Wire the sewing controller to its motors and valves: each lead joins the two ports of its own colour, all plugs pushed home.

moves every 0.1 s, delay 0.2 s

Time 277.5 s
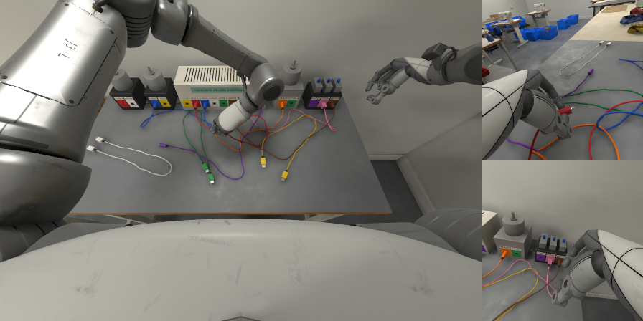C562 R596585356467594509525500597013t516530622i518571623m507547580r489544571e648513254 L480617348471591529571500571002t518462622i519435624m507452568r489453560e448525339 E500562

L464498507500506500500
L449498510500508500500
L442498511500509500500
L438498512500509500500t501493498i501507497
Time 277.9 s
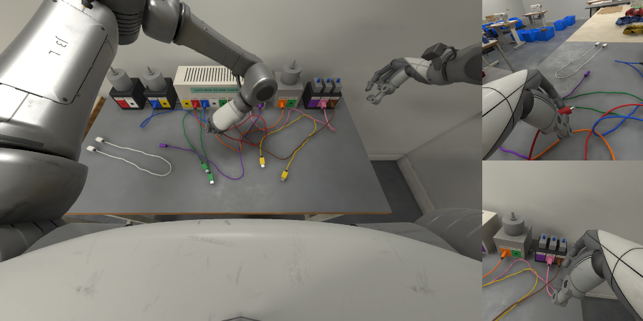C562 R595585356467594509525500597013t516530622i518571623m507547580r489544571e648513254 L473617350472591530574500568002t518462622i519435624m507452568r489453560e442524339 E500562

L437498512500509500500t501492497i501509496
L436499512500510500500t502490496i502510495
L436500512500510500500t501489496i502512494e456487485
L436500512500510501500t502487495i503513493
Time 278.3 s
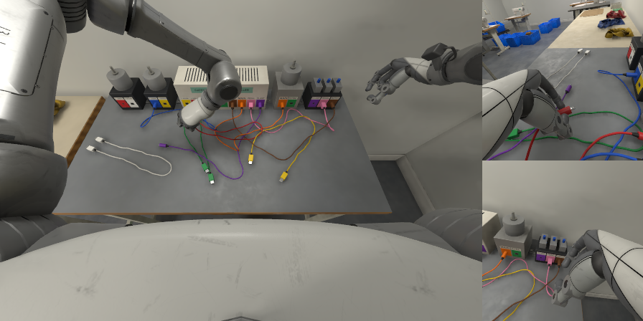C562 R596584356467594509525500597013t516530622i518571623m507547580r489544571e648513254 L449617355477591534582499558002t518462622i519436624m507452568r489453560e422518336 E500562

L436500512500510501500t502486495i503514493
L436501512500510500500t502486495
L435501513500511500500t502486495
L436501513501511501500t502486495e453503472
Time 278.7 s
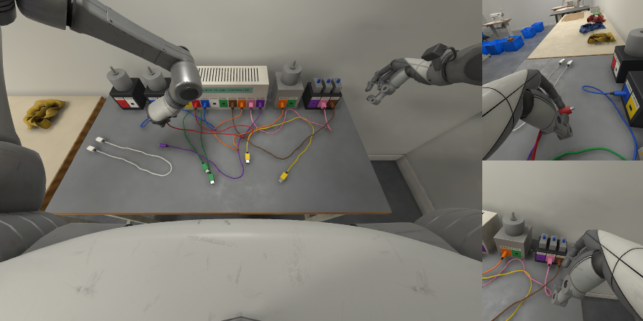C562 R596585356467594509525500597013t516530622i518571623m507547580r489544571e648513254 L423617361482591536589500545001t518461621i520436623m507452568r489453560e403513328 E500562

L436502514501511501500
L437503515501512500500e456510468
L437503516500513500500e460510467
L438505518501513501500
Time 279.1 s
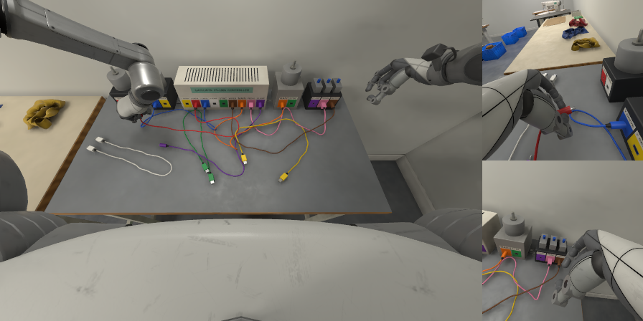C562 R596585356467594509525500597013t516530622i518571623m507547580r489544571e649513254 L397618367488591539595500530001t518461621i520436623m507452568r489453560e384513316 E500562

L441507519501513501500
L450510522501510500500
L462515523501507500500
L480519523
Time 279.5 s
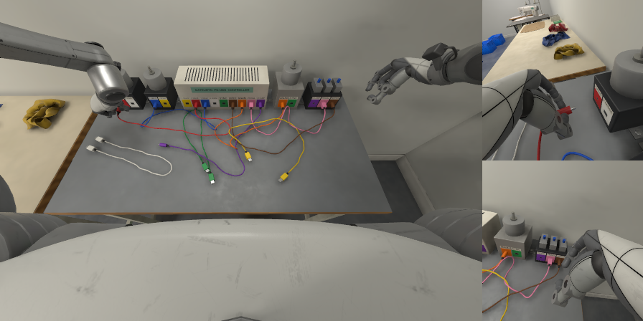C562 R596584356467594509525500597013t516530622i518571623m507547580r489544571e649513254 L372621374495592540599500512001t518461621i520436623m507452568r489453560e370516304 E500562

L496521521
L504519515
L505515509
L503507504
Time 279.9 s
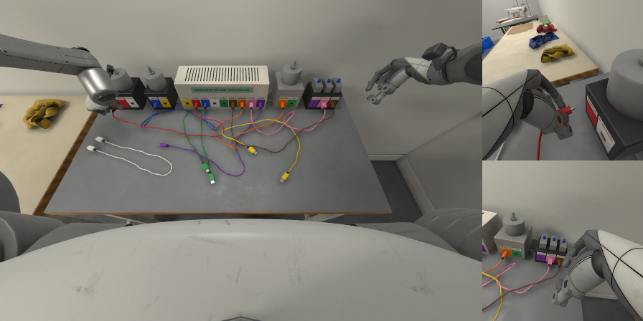C562 R596584356467594509525500597013t516530622i518571623m507547580r489544571e649513254 L362628383498592540600500506001t518461621i520436623m507452568r489453560e370522306 E500562

Lt502489496i500512494
Lt502493498i500507497
Lt502495499i500506498
Lt502495498
